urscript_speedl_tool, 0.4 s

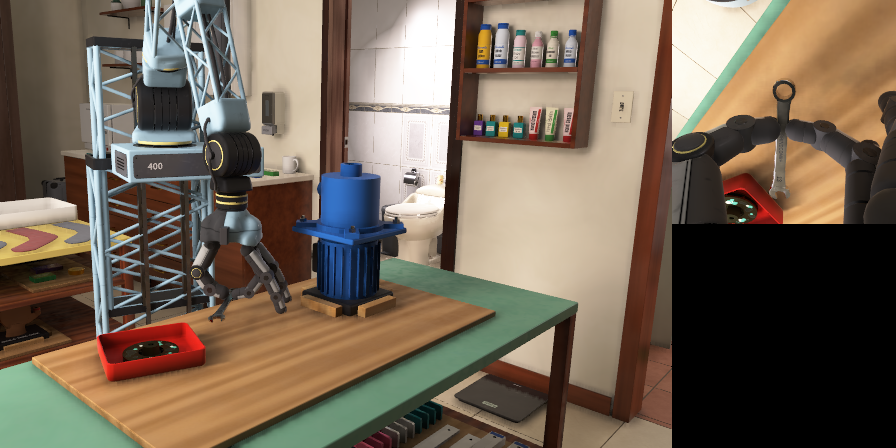R -195 389 1141, -2 100 0, 100 2 -6, 4, tips 0 -16 158, 30 103 172, 0 12 160, -30 102 173. Base. Camera 1240, 0 21 98, 100 -2 0

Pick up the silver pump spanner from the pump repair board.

speedl(in_tool([0.024, -0.051, -0.148, -0.02, -0.03, -0.89]), a=5)
rq_move(255)
set_thumb([0.000, 0.000, 0.000])
set_index([0.000, -0.011, 0.006])
set_middle([0.000, 0.005, 0.003])
set_ring([0.000, -0.011, 0.006])
set_base([0.000, 0.000, 0.000])
